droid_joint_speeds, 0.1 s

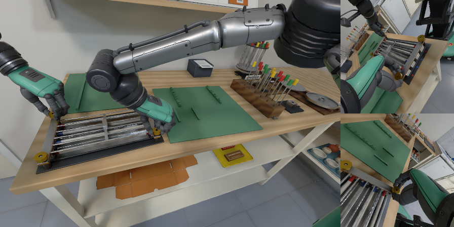R joints 139 21 -122 103 106 -103 163, 485 -136 874, 1 -1 -100, -7 -100 1, 16, tips 14 31 124, 23 61 124, 6 63 124, -10 43 56, -22 42 51. L joints 107 18 -88 33 125 -101 -101, 635 145 871, 1 0 -100, 50 87 0, 16, tips 14 -30 124, 23 -62 125, 6 -61 123, -10 -43 56, -22 -42 51. Torso joints 139. Base. Head -22 25. Camera 205 -34 1183, 69 -35 -63, -37 -92 10

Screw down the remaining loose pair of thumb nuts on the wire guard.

[0.00, 0.00, 0.00, 0.00, 0.00, 0.00, 0.00, 0.98, -0.016, -0.011, 0.004, 0.000, 0.000, 0.000, 0.000, 0.000, 0.000, 0.000, 0.000, 0.000, 0.000, 0.000, 0.000, 0.00, -0.01, 0.00, -0.01, 0.00, 0.00, 0.00, 0.99, 0.000, 0.000, 0.000, 0.005, -0.015, 0.004, 0.000, 0.000, 0.000, 0.000, 0.000, 0.000, 0.000, 0.000, 0.000, 0.000, 0.000, 0.000, 0.00, 0.00, 0.00]
